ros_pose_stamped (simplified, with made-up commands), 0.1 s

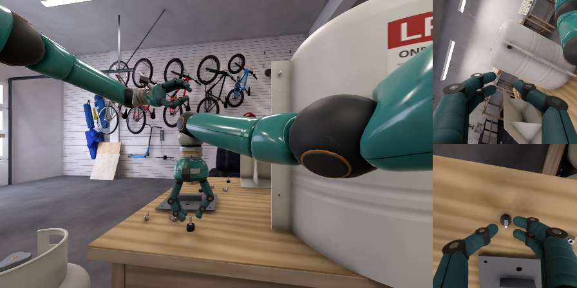R 520 191 663, 0 0 -100, -33 94 0, 23, tips 0 -19 144, 12 21 145, -12 20 145. L 630 265 1027, 6 -100 1, -36 -3 -93, 28, tips 0 23 146, 12 -22 147, -12 -22 146. Base. Head 16 0. Camera 170 24 846, 96 27 0, 27 -96 0
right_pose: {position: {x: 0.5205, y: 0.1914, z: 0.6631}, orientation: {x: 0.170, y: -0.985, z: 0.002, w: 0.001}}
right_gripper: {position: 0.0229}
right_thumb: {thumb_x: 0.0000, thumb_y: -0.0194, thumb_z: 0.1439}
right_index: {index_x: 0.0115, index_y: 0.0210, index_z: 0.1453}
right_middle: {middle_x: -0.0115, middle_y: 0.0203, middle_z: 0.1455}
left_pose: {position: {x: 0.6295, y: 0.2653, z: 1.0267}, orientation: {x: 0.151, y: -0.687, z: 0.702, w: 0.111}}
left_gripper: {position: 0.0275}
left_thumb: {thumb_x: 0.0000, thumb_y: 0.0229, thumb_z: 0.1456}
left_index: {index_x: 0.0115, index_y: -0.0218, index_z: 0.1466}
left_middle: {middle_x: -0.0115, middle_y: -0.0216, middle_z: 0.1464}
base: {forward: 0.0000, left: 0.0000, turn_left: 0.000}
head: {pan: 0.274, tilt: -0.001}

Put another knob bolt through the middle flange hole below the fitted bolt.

right_pose: {position: {x: 0.5202, y: 0.1924, z: 0.6451}, orientation: {x: 0.170, y: -0.985, z: 0.001, w: 0.000}}
right_gripper: {position: 0.0302}
right_thumb: {thumb_x: 0.0000, thumb_y: -0.0245, thumb_z: 0.1454}
right_index: {index_x: 0.0115, index_y: 0.0228, index_z: 0.1467}
right_middle: {middle_x: -0.0115, middle_y: 0.0233, middle_z: 0.1470}
left_pose: {position: {x: 0.6295, y: 0.2654, z: 1.0268}, orientation: {x: 0.151, y: -0.687, z: 0.702, w: 0.111}}
left_gripper: {position: 0.0273}
left_thumb: {thumb_x: 0.0000, thumb_y: 0.0227, thumb_z: 0.1454}
left_index: {index_x: 0.0115, index_y: -0.0216, index_z: 0.1466}
left_middle: {middle_x: -0.0115, middle_y: -0.0214, middle_z: 0.1465}
base: {forward: -0.0002, left: 0.0000, turn_left: 0.000}
